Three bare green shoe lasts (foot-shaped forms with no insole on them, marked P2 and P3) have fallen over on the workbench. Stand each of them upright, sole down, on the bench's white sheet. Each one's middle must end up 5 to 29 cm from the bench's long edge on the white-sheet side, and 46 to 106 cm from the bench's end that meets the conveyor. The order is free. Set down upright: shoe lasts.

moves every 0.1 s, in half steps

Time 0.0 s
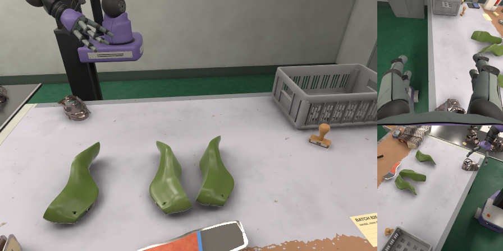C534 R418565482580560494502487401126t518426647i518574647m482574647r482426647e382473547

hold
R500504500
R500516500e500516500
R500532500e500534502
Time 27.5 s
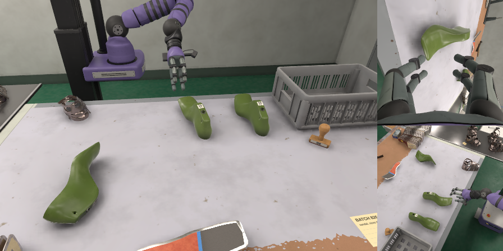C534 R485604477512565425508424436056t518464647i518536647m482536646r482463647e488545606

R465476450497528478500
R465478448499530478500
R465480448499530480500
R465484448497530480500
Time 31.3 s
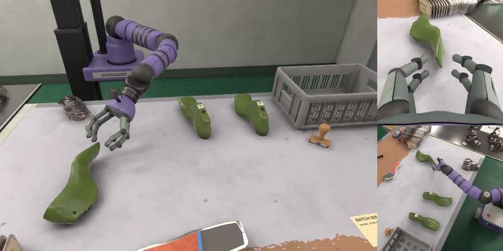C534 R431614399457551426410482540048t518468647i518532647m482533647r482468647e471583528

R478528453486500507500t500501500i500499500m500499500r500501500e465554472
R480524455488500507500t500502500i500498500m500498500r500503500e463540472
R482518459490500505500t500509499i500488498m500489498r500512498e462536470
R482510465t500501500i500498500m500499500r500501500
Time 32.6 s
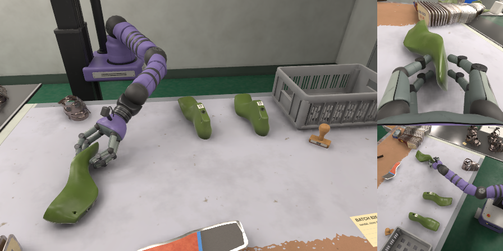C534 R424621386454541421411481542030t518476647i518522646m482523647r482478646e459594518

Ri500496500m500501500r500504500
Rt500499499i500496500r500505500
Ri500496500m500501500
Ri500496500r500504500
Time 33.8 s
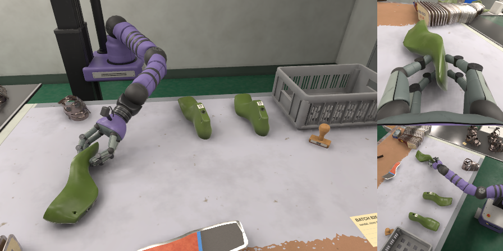C534 R424621386454541421411481542022t518477645i518515646m482521646r482490646e459594518

Rt500522491i500467481m500467484r500532479
Ri500468482r500533479
R498496502t500523490i500465480m500466483r500536476
R498480506504502498500
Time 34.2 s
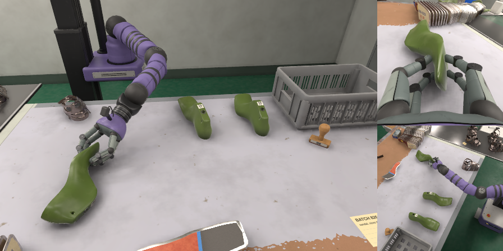C534 R424620386455541421411481541020t518478645i518514646m482519645r482490646e459594518

R497460514510502495500
R495444524512500493500i500466480m500467483r500535477
R494436530515500491500
R496430538517500489500e517424513
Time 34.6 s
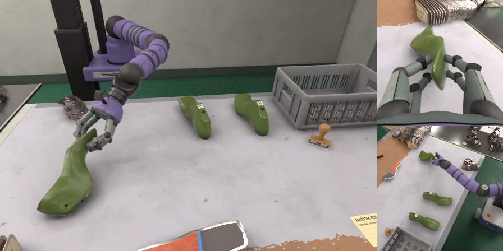C534 R423609391458553427410482539017t518480645i518513646m482518644r482489647e462580519

R496430538515500491500m500469485r500536476
R499456524508500494500
Rt500518492i500467479r500537475
R500498500
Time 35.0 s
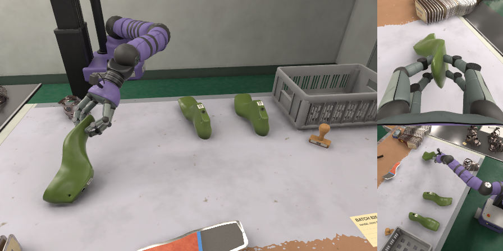C534 R423602396460560430409483538014t518482644i518512646m482517644r482489647e464570521

hold
R502496504498502498500
R511494523497504486500
R520490543495508472500
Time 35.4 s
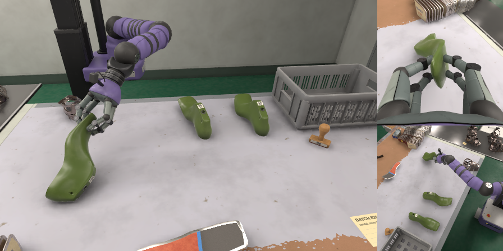C534 R425601399463562431409491540014t518482644i518512645m482517644r482489647e465568522

R525488553496510466500t500517493r500538474
R523490551496510464500
R523490551494510464500e526458539
R525492551494510466500e526464541
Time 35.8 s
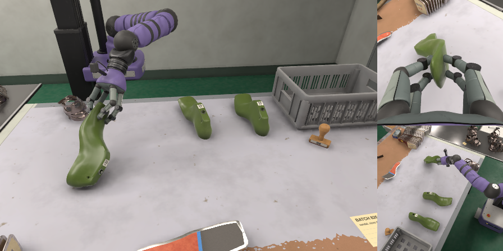C534 R430600410475568431413517547014t518482644i518512645m482517644r482489647e471558531

R527492552494512466500i500468480m500470486r500538473e520456541
R525492553494512466500e516452543
R525492553494510466500e514454545
R527494552494510464500
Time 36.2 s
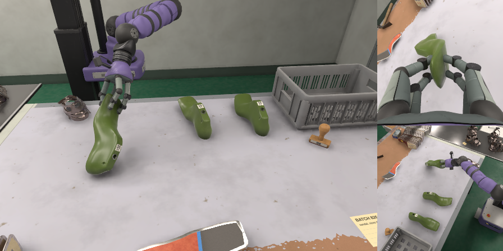C534 R437599422488570430425540553014t518482644i518512645m482517644r482489647e476548541

R527496552496510464500
R527498552494510466500r500539472
R529502554494510466500e510466547
R529502554494512466500e508472544
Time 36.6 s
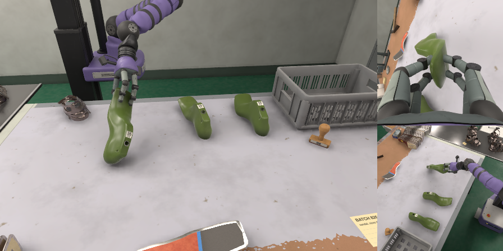C534 R443599431499569428441558556014t518482644i518512645m482517644r482489647e477539551

R529502552494510464500e506472542
R529504552494510464500e506476542
R531506552496510466500e508482542
R531506554496510466500e510488545
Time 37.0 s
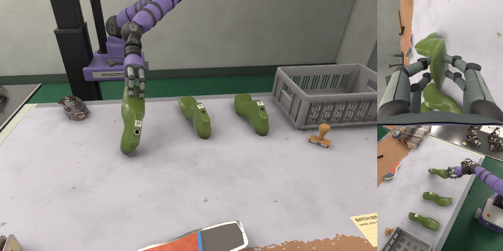C534 R451600444512564424466575558014t518482644i518512645m482517644r482489647e479534561

R531506552494510464500m500471486r500539471
R533508552494510464500
R533508552496512466500
R533510552496510466500
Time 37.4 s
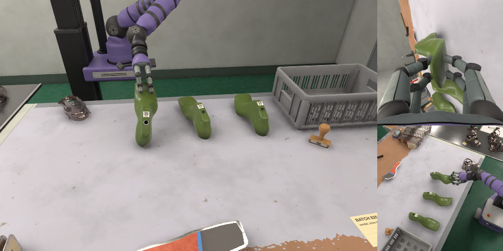C534 R457602454520558421489582557014t518482644i518512645m482517644r482489647e481532570

R530518548496508470500
R522526539495504478500e523532527
R510534531497500486500t500516493r500540470e525542513
R503542522498496494500
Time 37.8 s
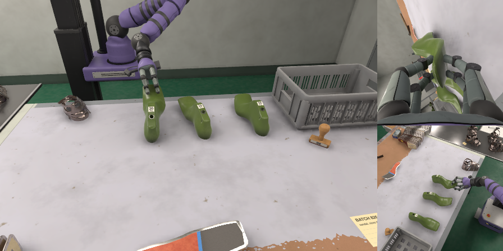C534 R462609463527550418507584554014t518483644i518513645m482518645r482490646e486538577

R497544516m500470485r500539471
R497544514502494500500i500466479m500468484r500537472
R497540510504492502500t500513495i500465478m500467483r500537473
R498534508506494502500i500464477m500465482
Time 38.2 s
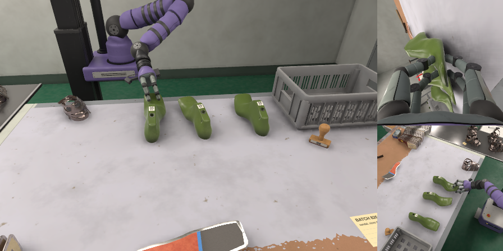C534 R462617466530550419504585553013t518485642i518515647m482520647r482491645e489547575

R498520504i500463476m500464481
R500508500506498500500
R500502500t500511497i500463475m500463479
hold
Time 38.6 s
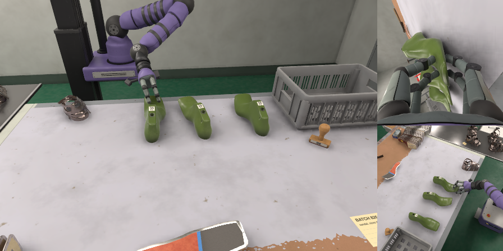C534 R461619467531551419503584554013t518485642i518515647m482521647r482491645e489548574

R500502500506500502500t500508498i500470483m500471486r500529482
R500504500514498503500t500503499i500489496m500489497r500511495
R500504500522494505500t500499500i500501500m500501500r500499500
R500504498526492507500m500501500e471448474
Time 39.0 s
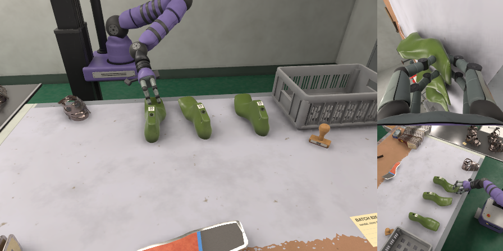C534 R462620467531559425500579562017t518485642i518518648m482523648r482490645e487544572

R498500500526494507500t500497500i500500499m500501499r500498500
R495494514516496505500t500497500i500500499m500501499r500497500
R493488528t500492501i500505499m500505499r500493500
R494480542502500500500t500485503i500516499m500510500r500481501
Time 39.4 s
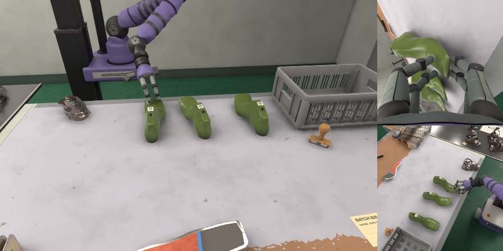C534 R461619471531566432496573569025t518479643i518520647m482526647r482485646e483536571

R492470546t500479504i500520500m500514500r500476501
R492452546t500477503i500521500m500517500r500475501e479450551
R490436546t500478501i500519499m500518499r500477500e467438560
R490426546t500480500i500518499m500518499r500479500e452426568
